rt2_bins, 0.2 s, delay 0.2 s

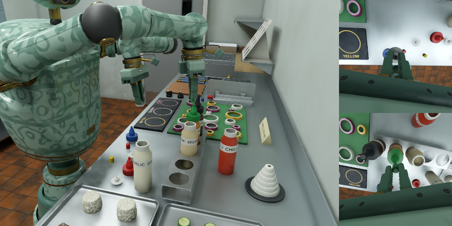R 533 29 1117, 7 3 -100, 41 -91 0, 15. L 331 57 1065, 18 -5 -98, -19 -98 1, 13. Base. Camera 648 -761 1387, -22 89 -39, 97 25 2

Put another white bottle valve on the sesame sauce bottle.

0 132 130 126 128 128 128 239 128 128 128 128 128 128 234 128 128 128
